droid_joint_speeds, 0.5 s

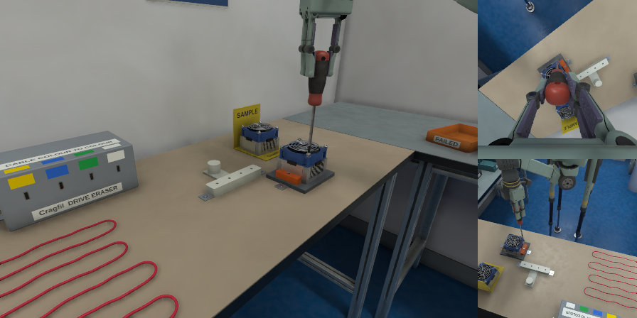R joints 64 113 -63 92 -64 114 -112, 667 -101 1076, 0 0 -100, 48 88 0, 33. Torso joints 590. Base. Camera 314 400 1128, 71 -59 -40, -64 -77 1

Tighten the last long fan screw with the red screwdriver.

[0.12, 0.21, -0.21, 0.03, 0.18, -0.25, 1.09, 0.81, -0.001, 0.000, 0.000, 0.000]
